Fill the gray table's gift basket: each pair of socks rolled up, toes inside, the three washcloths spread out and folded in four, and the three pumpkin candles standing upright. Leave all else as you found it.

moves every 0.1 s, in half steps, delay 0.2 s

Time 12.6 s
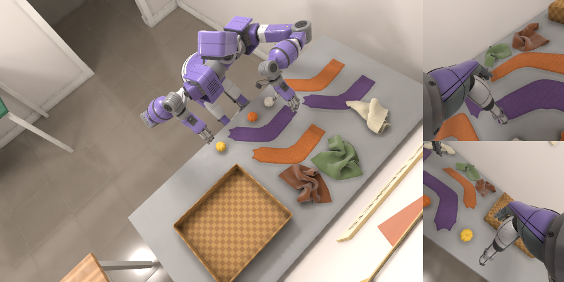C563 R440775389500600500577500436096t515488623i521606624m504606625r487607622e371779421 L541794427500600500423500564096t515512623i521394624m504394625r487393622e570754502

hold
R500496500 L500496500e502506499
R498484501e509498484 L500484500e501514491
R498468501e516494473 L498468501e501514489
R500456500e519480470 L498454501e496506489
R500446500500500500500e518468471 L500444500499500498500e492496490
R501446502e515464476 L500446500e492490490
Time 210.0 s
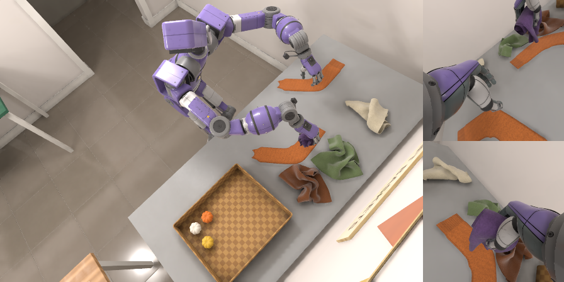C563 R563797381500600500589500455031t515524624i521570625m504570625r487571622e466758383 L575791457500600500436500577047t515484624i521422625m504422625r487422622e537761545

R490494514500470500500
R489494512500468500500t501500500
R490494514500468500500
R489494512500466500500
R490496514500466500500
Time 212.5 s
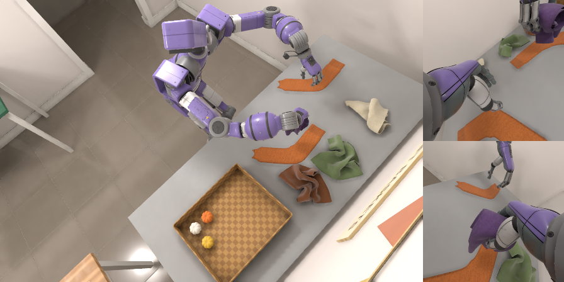C563 R551791397501600500563499578032t515524624i521570625m504570625r487571622e466757383 L575791457500600500436500577047t515484624i521422625m504422625r487422622e537761545

hold
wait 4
B500498499
B500497499
B500495498
B499494497
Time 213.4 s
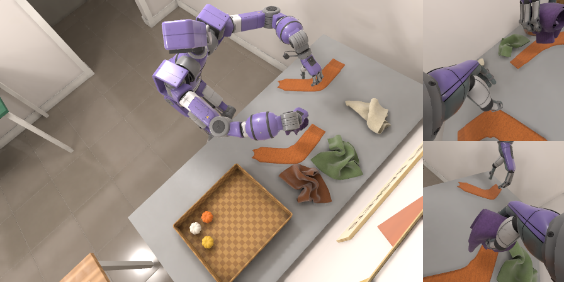C563 R550791397500600500562500578032t515524624i521570625m504570625r487571622e467757383 L575791457500600500436500577047t515484624i521422625m504422625r487422622e537761544

B499492496
B499491496
B500490496
B500490496
B499489495
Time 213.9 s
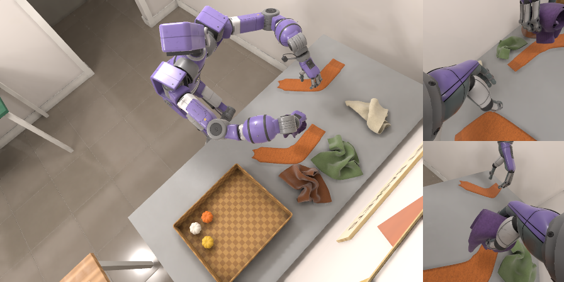C563 R547791393500600500563500578032t515524624i521570625m504570625r487571622e463757380 L573791452500600500437500577047t515484624i521422625m504422625r487422622e535761540

B499489495
B499489496
B499490496
B499491496
L500500500 B500493496
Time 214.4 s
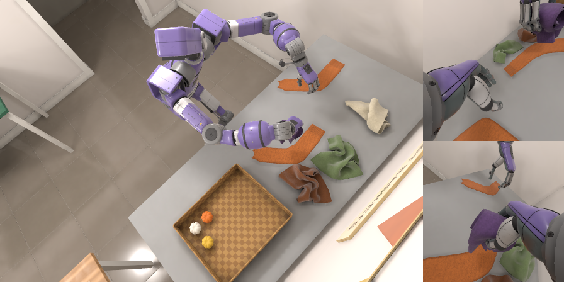C563 R542791386500600500564500577032t515524624i521570625m504570625r487571622e459757375 L569791445500600500438500578047t515484624i521422625m504422625r487422622e533761534

B500494497
B500495498
B500496499
hold
hold
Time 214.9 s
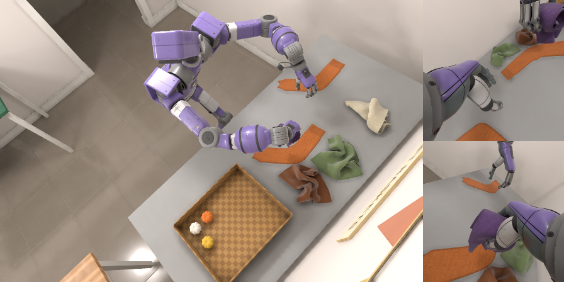C563 R539791382500600500565500576032t515524624i521570625m504570625r487571622e455757371 L566791440500600500439500579047t515484624i521422625m504422625r487422622e531761530

B499499499
B499497498
B499494498
B500493497
B500492496
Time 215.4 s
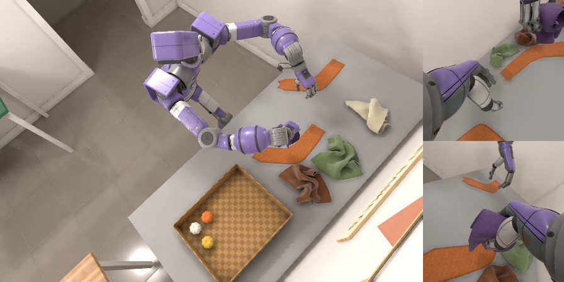C563 R538791381500600500565500576032t515524624i521570625m504570625r487571622e454757370 L566791439500600500439500579047t515484624i521422625m504422625r487422622e531761528

B500491496
B499490496
B499489496
B499489495
B499489495
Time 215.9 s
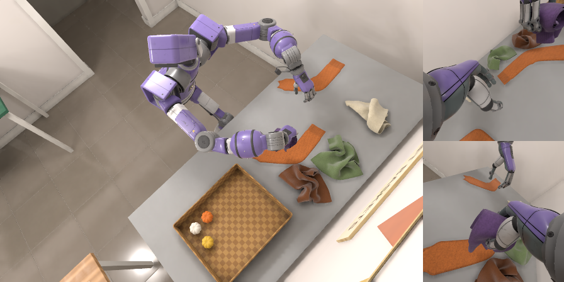C563 R534791376500600500566500575032t515524624i521570625m504570625r487571622e450757366 L562791434500600500440500580047t515484624i521422625m504422625r487422622e529761524

B499490496
B500491496
B500492496
B499493496
B499493497
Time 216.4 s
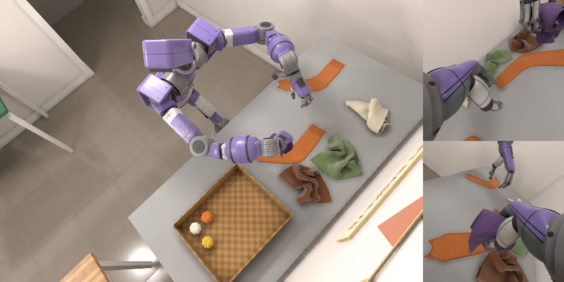C563 R529791369500600500567500574032t515524624i521570625m504570625r487571622e445757362 L558791427500600500441500581047t515484624i521422625m504422625r487422622e526761517

B500495498
B500497499
hold
B500499500
B500498499
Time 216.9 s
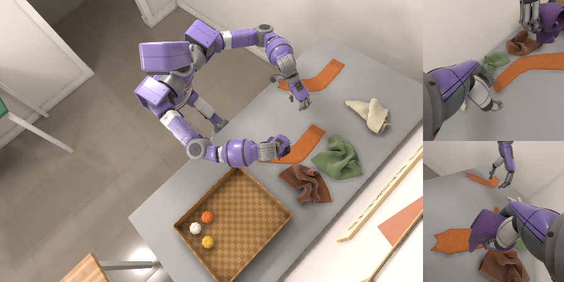C563 R526791366500600500568500573032t515524624i521570625m504570625r487571622e442757359 L556791423500600500442500582047t515484624i521422625m504422625r487422622e525761514

B500496498
B500494498
B499493497
B499492496
B499491496
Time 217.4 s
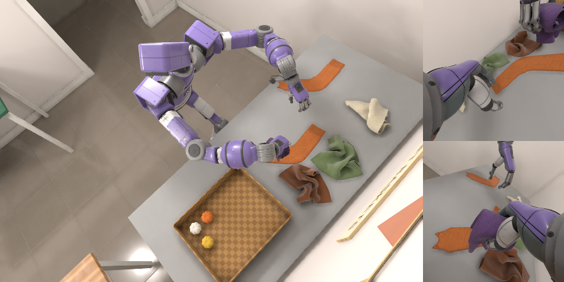C563 R525791364500600500568500573032t515524624i521570625m504570625r487571622e441757358 L555791421500600500442500582047t515484624i521422625m504422625r487422622e524761512

B499490496
B499489496
B500489495
B500489495
B499490495
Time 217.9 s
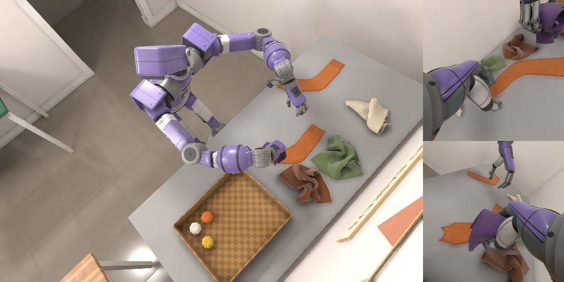C563 R520791359500600500569500572032t515524624i521570625m504570625r487571622e436757354 L551791416500600500444500583047t515484624i521422625m504422625r487422622e521761507

B499491496
B499492497
B500492497
B500494497
B500496498
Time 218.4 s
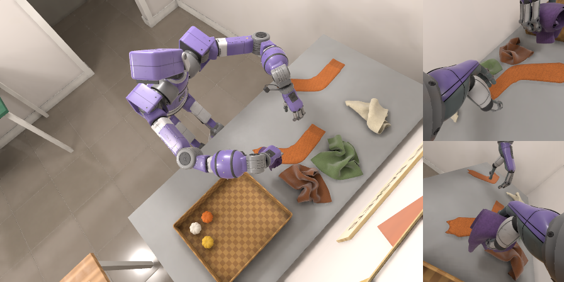C563 R515791353500600500571500571032t515524624i521570625m504570625r487571622e431757349 L547791410500600500445500583047t515484624i521422625m504422625r487422622e519761501

B499497499
hold
hold
B500498499
B500496498
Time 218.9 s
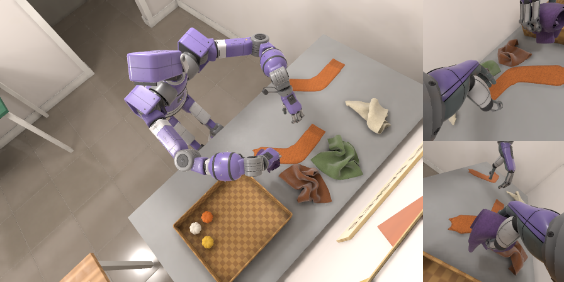C563 R513791351500600500571500570032t515524624i521570625m504570625r487571622e428757347 L545791407500600500445500584047t515484624i521422625m504422625r487422622e517761499

B500494497
B500493497
B500492496
B499490496
B499490496
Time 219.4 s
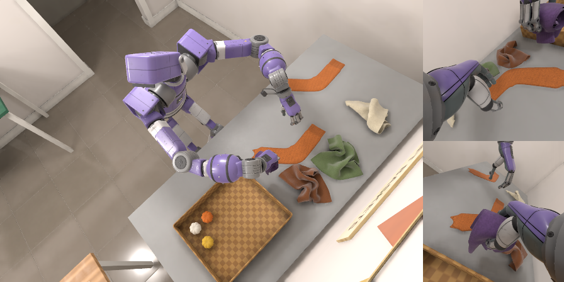C563 R511791349500600500571500570032t515524624i521570625m504570625r487571622e426757345 L543791404500600500446500584047t515484624i521422625m504422625r487422622e516761496

B499489496
B499489495
B499490495
B499490496
B500491496
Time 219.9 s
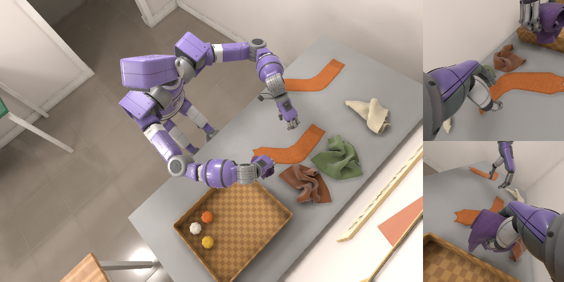C563 R506791343500600500573500569032t515524624i521570625m504570625r487571622e421757341 L539791398500600500447500585047t515484624i521422625m504422625r487422622e513761491

B500491496
B500493497
B499494498
B499496498
B500497498
